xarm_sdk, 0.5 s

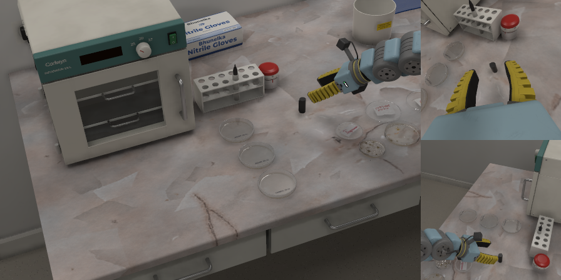R 609 223 89, 58 54 -61, 68 -73 0, 57. Base. Camera -634 901 1135, 73 -22 -65, -34 -94 -7
arm.set_servo_cartesian([609.4, 223.3, 88.8, -179.7, -52.5, 42.6])
arm.set_gripper_position(528)
base.move(0.0, 0.0, 0.0)

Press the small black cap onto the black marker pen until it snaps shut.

arm.set_servo_cartesian([632.3, 243.3, 36.2, -180.0, -52.5, 43.1])
arm.set_gripper_position(437)
base.move(0.0, -0.2, 0.0)
